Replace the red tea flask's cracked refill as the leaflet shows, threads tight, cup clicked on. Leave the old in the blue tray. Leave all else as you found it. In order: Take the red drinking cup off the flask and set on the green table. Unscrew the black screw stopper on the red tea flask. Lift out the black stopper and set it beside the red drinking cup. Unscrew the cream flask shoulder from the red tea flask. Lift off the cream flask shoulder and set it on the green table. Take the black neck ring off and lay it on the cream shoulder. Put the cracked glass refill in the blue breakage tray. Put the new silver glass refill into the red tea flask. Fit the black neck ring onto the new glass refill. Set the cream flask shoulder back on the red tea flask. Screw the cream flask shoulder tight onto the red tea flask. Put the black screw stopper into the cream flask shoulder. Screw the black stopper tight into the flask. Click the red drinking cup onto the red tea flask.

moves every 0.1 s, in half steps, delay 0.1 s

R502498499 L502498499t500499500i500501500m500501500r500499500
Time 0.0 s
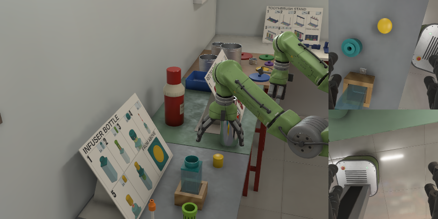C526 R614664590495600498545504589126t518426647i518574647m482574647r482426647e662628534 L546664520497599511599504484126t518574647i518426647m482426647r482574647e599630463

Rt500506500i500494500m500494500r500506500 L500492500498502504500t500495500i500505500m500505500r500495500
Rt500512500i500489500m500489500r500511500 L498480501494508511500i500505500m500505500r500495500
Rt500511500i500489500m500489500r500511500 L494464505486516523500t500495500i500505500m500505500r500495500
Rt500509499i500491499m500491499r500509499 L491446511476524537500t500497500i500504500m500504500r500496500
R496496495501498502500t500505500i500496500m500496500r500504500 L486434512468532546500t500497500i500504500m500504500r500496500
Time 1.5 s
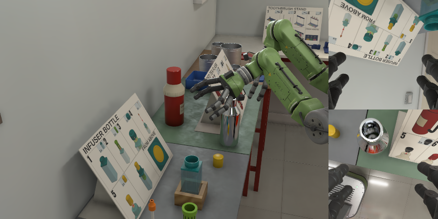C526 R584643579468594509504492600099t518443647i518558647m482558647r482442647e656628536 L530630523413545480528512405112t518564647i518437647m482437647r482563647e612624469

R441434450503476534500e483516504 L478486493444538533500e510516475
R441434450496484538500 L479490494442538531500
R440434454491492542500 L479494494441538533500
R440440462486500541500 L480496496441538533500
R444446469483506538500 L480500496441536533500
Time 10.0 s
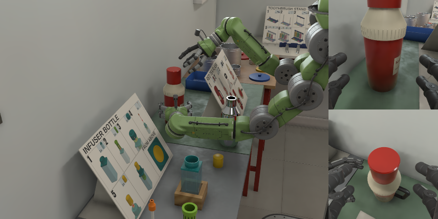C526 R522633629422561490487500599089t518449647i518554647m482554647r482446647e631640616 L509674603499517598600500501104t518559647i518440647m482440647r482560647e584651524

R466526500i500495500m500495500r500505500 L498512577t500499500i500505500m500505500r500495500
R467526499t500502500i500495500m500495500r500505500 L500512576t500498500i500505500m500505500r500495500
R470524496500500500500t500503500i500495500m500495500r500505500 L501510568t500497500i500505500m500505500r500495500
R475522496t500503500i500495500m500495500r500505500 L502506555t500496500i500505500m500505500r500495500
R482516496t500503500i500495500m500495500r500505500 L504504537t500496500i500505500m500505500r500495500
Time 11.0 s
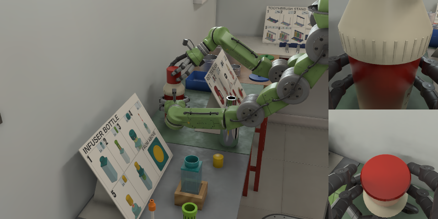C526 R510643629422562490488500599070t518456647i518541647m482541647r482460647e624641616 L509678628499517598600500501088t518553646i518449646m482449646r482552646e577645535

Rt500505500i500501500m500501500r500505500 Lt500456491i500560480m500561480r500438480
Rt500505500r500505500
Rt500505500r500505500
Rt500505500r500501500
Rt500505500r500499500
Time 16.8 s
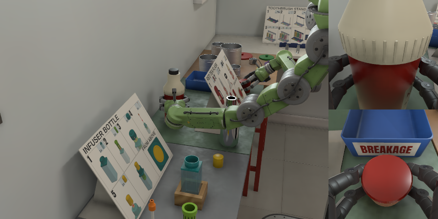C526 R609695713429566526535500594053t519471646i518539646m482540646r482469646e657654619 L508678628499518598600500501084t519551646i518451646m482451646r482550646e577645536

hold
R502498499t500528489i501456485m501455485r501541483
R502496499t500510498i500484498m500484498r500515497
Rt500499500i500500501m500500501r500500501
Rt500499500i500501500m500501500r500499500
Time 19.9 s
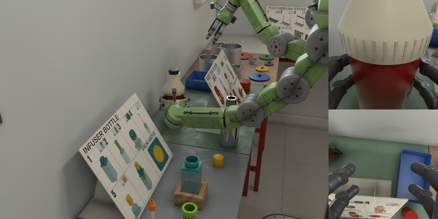C526 R556616686453586518521491597079t519453646i518548647m482547647r482453647e629616636 L508678628499518598600500501084t519551646i518451646m482451646r482550646e577645536

R415462432498490480500
R416466430498490480500
R420474425497490482500
R423478419497490482500e443422472 Le497500502
R427488414496490481500
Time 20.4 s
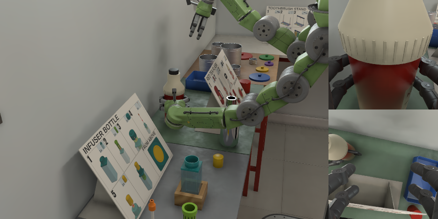C526 R533607668469594512510491599079t519453646i518548647m482547647r482453647e610597633 L508678628499518598600500501084t519551646i518451646m482451646r482550646e577645536

R430496412494490482500
R435512411496490483500e438464471 Le496500501
R442522411496490483500e438476468 Le496502501
R449540414494490482500e442488470
R455552419493490483500e446506472
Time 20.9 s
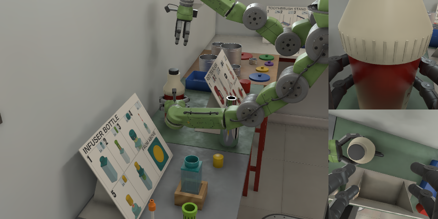C526 R516610644486599506499494600079t519453646i518548647m482547647r482453647e594582624 L508678628499518598600500501084t519551646i518451646m482451646r482550646e577645535

R467572433494490485500
R477584447494490487500
R487584465496492491500
R494578482497496495500
R500566490498498497500
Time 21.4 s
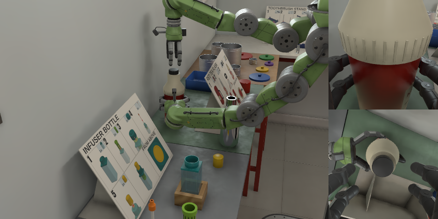C526 R509630630499600501491499600079t519453646i518548647m482547647r482453647e584586618 L508678628499518598600500501084t519551646i518451646m482451646r482550646e577645536

R502550496
R502532499
R503518500
R503506500
hold
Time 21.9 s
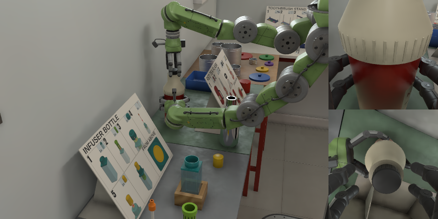C526 R508640629500600500490500600079t519453646i518548647m482547647r482453647e583593618 L508678628499518598600500501084t519551646i518451646m482451646r482550646e577645535

hold
R504498499
hold
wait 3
R503500505500504500500t499504500i500495500m500494500r500506500
R503500508500508500500t499510500i500489500m500489500r500511500
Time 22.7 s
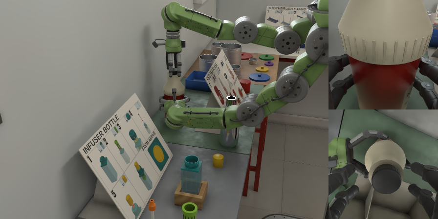C526 R508640629500600500491500600079t519453646i518547647m482547647r482453647e583594618 L508678628499518598600500501084t519551646i518451646m482451646r482550646e577645535

R503498505t500510500i500488500m500488500r500512500
Rt500511500i500488500m500488500r500512500
Rt500511500i500488500m500488500r500512500
Rt500511500i500488500m500488500r500512500
Rt500511500i500488500m500488500r500512500
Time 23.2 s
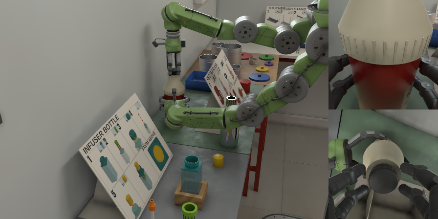C526 R509640630500600500494500600045t518469646i518531647m482530647r482470647e583593618 L508678628499518598600500501084t519551646i518451646m482451646r482550646e577645535

Rt500511500i500488500m500488500r500512500
Rt500511500i500493500m500495500r500505500
R503500500501498502500t500504501i500498500m500500499r500501500
R503500500500484500500t500510496i500482493m500481493r500518493
R504500499500464500500t500520489i500467483m500466483r500534483
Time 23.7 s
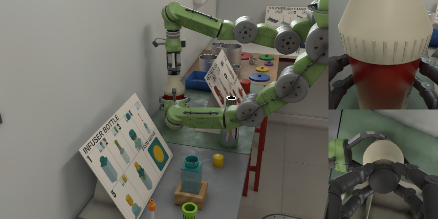C526 R509640630500600500492500600025t518480647i518521647m482522647r482479647e584594618 L508678628499518598600500501084t519551646i518451646m482451646r482550646e577645535

R503498500500434500500t500525487i500461478m500461479r500539478
R503498500500410500500t499526486i500459476m500460477r500542475e494520502
R504496499498398501500t499528484i500457472m500457473r500545471 Le494500502
R504496499500396500500
R502496499500394500500t498525487i500461477m500461478r500541476
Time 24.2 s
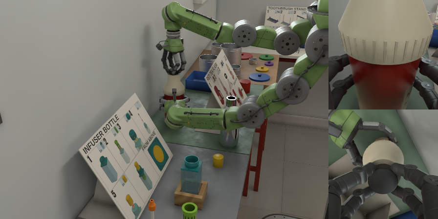C526 R509640630500600500429500570019t520483645i518518646m482518646r482481646e583597619 L509678628498518598600500502084t519551646i518451646m482451646r482550646e578646535

R502496499500394500500t498528485i500457473m500458474r500544472
R504496499498396501500e495498503
R504496499498394501500
R503496500500394500500e497488502 Le492494503
R504496499500394500500
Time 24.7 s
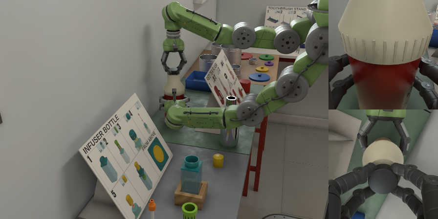C526 R508640630499600500402499480019t520483645i518518646m482518646r482481646e582600619 L508678628498518598600500502084t519551646i518451646m482451646r482550646e577645535

R504496499499394498500e494496502
R503496500499394498500e496492501 Le494500502
R503496500500396500500
R504496499500396500500e497494500 Le494498502
R504496499500394500500
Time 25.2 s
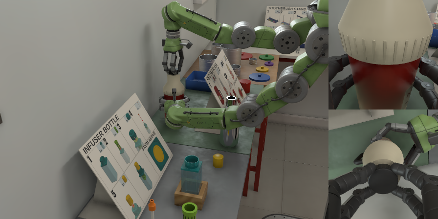C526 R508640630500600500460500408019t520483645i518518646m482518646r482481646e582599619 L508678628499518598600500502084t519551646i518451646m482451646r482550646e577645535

R504496499500394500500e496490501 Le494498502
R503496500500394500500
R504496499502394499500e494496502
R504496499502394499500e496496501
R503496500500394500500e496494501
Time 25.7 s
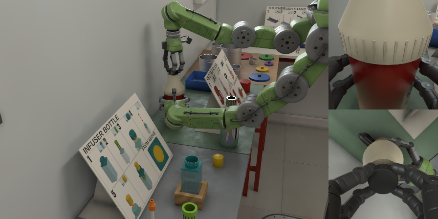C526 R509640630500600500554500416019t520483645i518518646m482518646r482481646e582599619 L508678628498518598600500502084t519551646i518451646m482451646r482550646e577645535

R503496500500396500500e497496502
R504496499500396500500e496498501
R504496499501396502500e497498500
R504496499501402502500i501457473m501458474r501544472
R504496499500422500500i501457473m501458474r501544472e497498500 Le494496502
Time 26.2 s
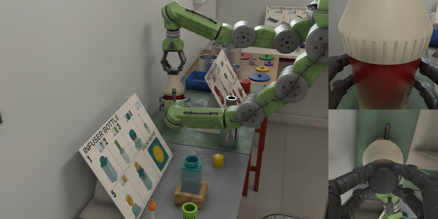C526 R509640630500600500600500495019t520483645i518518646m482518646r482481646e582599619 L508678628498518598600500502084t519551646i518451646m482451646r482550646e577645535

R503496500500446500500i501457473m501458474r501544472
R503496500501474502500t498525487i501460476m501460477r501542475
R504496499501492502500t498522489i502464480m502464481r502538479
Rt498519492i502468484m502469485r502533483
Rt498519491i502468483m502469484r502533482
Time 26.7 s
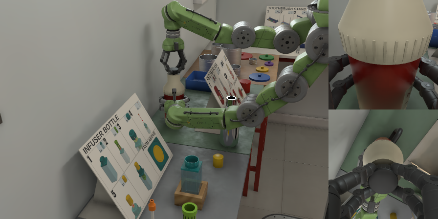C526 R509640630500600500596500528020t519483645i518518646m482518646r482481646e582599619 L508678628498518598600500502084t519551646i518451646m482451646r482550646e577645535

Rt499515494i501475489m501476490r501526488
R503498500500496500500t500506498i501491497m501491497r501510497
R502498499500492500500t500500499i500501500m500501500r500500501
Rt500499500i500501500r500499500
R504498499t500498500i500501500m500501500r500499500
Rt500498500i500501500m500501500r500498500
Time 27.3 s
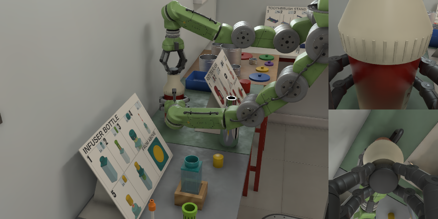C526 R508639630500600500595500532024t520481646i518521646m482521646r482480647e582599619 L508678628498518598600500502084t519551646i518451646m482451646r482550646e577645535

R504500499500504500500t499494500i500505500m500505500r500494500
R504498499500524500500t499491500i500509500m500508500r500491499
R504498499500550500500
R503498500500582500500t500497501i500504500m500504500r500496500
R502500499500604500500
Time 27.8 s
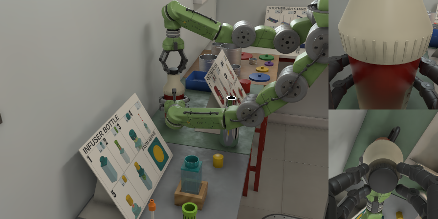C526 R509639630500600500599500514041t519472646i518528647m482528646r482472646e582598619 L508678628499518598600500501084t519551646i518451646m482451646r482550646e577645535

R502498499500614500500r500501500
R504498499500618500500r500501500
R504498499500618500500
R504500499502618499500e498492501
R503498500500618500500e494502502
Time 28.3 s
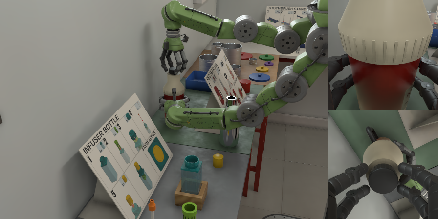C526 R509639630500600500563500422042t519471647i518529647m482529646r482471646e584592618 L508678628499518598600500501084t519551646i518451646m482451646r482550646e577645535

R503498500500616500500e495500503
R503498500500616500500e498496501
R503500498500618500500e496500501
R503498498500618500500e496500501
R504498499500618500500e497500502
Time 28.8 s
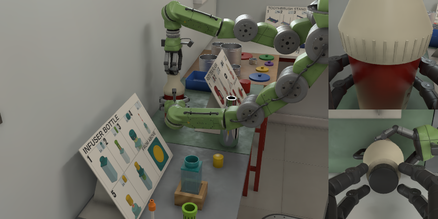C526 R509639630500600500461500408042t519471647i518529647m482529646r482471646e584592618 L508678628499518598600500501084t519551646i518451646m482451646r482550646e577646535

R504498499500618500500e498498501
R503500500500618500500e497500502
R503500500500618500500e495500503
R503498500500616500500
R504498499500616500500e498494501
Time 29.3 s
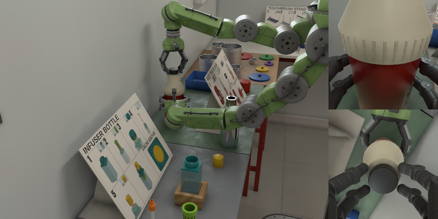C526 R509640630500600500400500492042t519471647i518529647m482529646r482471646e584592618 L508678628499518598600500501084t519551646i518451646m482451646r482550646e577646535

R504498499501618502500e498506501 Le494494502
R503500498501618502500e497510500
R502498499500618500500e494502502
R504500499500618500500e495502503
R503498500500614500500e497500502
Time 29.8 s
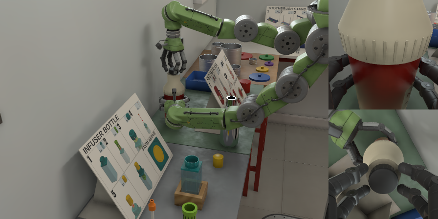C526 R509640630500600500446500584042t519471647i518529647m482529646r482471646e584592618 L508678628499518598600500501084t519551646i518451646m482451646r482550646e577646535

R504498499500594500500
R504498499500568500500
R502498499501536502500 Li501559479m501560479r501439479
R502498499501512502500
R504500499500502500500
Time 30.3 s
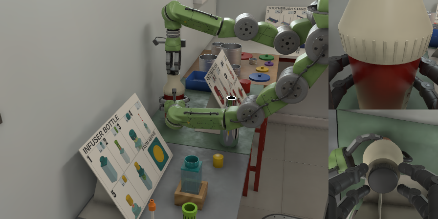C526 R509639630500600500517500599042t519471647i518529647m482529646r482471646e584591618 L508678628499518598600500501084t519551646i518451646m482451646r482550646e577646535

hold
Rt500503500i500497500m500498500r500502500
R503498500500504500500t500509500i500492500m500492500r500508500
R503498500500506500500t500512500i500488500m500488500r500511500e494502502
R503498500500506500500t500506500i500488500m500488500r500512500e495504503 Le492494503
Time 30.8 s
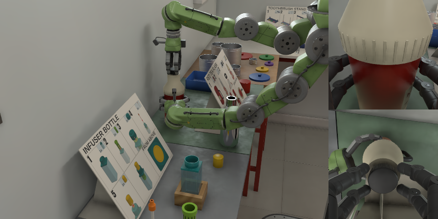C526 R509639630500600500519500598036t519475647i518527647m482527646r482473646e584590618 L508678628499518598600500501084t519551646i518451646m482451646r482550646e577646535

R504500499500500500500t499500500i500495500m500495500r500505500
R504500499500482500500t499509497i500491497m500492497r500508497
R504500499500462500500t500522491i500474488m500475488r500526488
R502500499500436500500t500533483i500459475m500460476r500541476
R503498500500412500500t500534481i500456472m500458473r500543473
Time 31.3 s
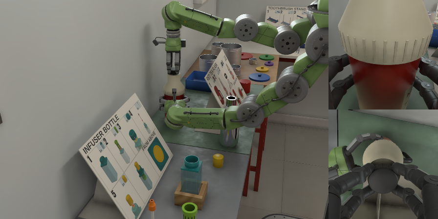C526 R509639630500600500508500600023t519481647i518520647m482519646r482480646e584592618 L508678628499518598600500501084t519551646i518451646m482451646r482550646e577646535

R503496500500400500500t499532482e491520504
R503496500500396500500 Le494496502
R504496499499396498500
R503496500499394498500
R504496499498394501500
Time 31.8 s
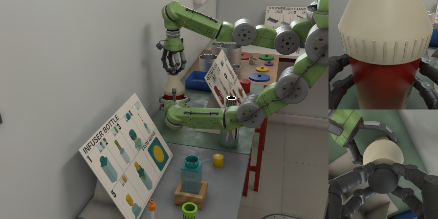C526 R509639630500600500427500569020t520483646i518519646m482518646r482482646e583596618 L508678628499518598600500501084t519551646i518451646m482451646r482550646e577646535

R503496498498394501500e495504503
R502496499500396500500e494492502
R503496498500396500500e494490502
R504496499500394500500
R504496499500394500500e496494501 Le494498502
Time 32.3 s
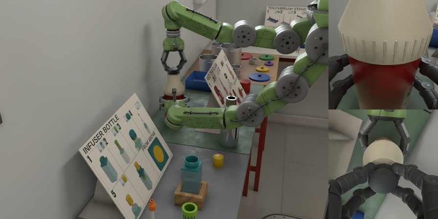C526 R509639630500600500402500479020t520483646i518519646m482518646r482482646e583598618 L508678628499518598600500501084t519551646i518451646m482451646r482550646e577645535

R504496499500394497500
R504496499502394499500e494496502
R504498499500394500500
R504496499500394500500e498494501 Le494498502
R504496499502396499500
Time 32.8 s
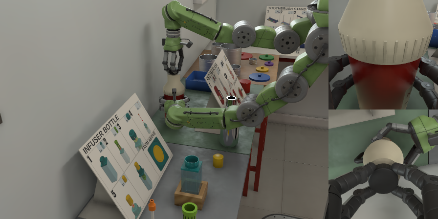C526 R509639630500600500462500407020t520483646i518519646m482518646r482482646e582599619 L508678628499518598600500501084t519551646i518451646m482451646r482550646e577645535

R504496499502396499500e496492501 Le494500502
R504494499500394500500e497492502
R504494499500394500500
R504492499500394500500e494498502
R504492499500394500500e497488500 Le494496502
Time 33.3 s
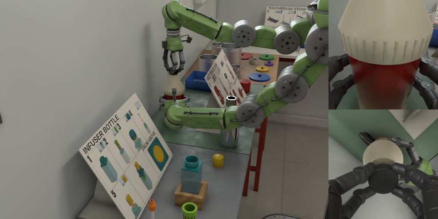C526 R509639630500600500555500417020t520483646i518519646m482518646r482482646e582598619 L508678628498518598600500501084t519551646i518451646m482451646r482550646e577646535

R504492499501396502500i501456472r501541474e497488502
R504490499501402502500e496494501
R504490499500424500500e494492502
R504496499500448500500e494492502
R504500499500474500500
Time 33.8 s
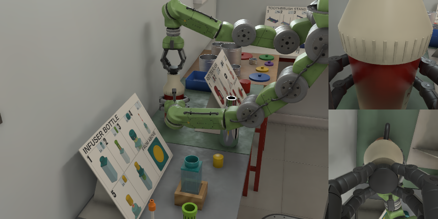C526 R509638630500600500599500489020t520483646i518519646m482518646r482482646e582597619 L508678628498518598600500502084t519551646i518451646m482451646r482550646e577646535

R504500499
hold
R503498498500500500500
hold
R504492499
R504484502
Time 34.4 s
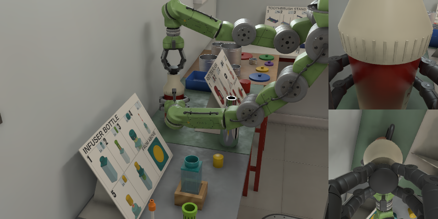C526 R509638630500600500600500501020t520483646i518519646m482518646r482482646e582596619 L508678628499518598600500501084t519551646i518451646m482451646r482550646e577645535

R505468511500504500500t498530483i501456471m501458473r501541474e497464507 Le496498501
R506454525500512500500e499450513 Le496500501
R511450551500530500500e501448526 Le496502501
R517456576500550500500i501456471m501458473r501541474e503462539
R524470593500570500500i501456471m501458473r501541474e509472547
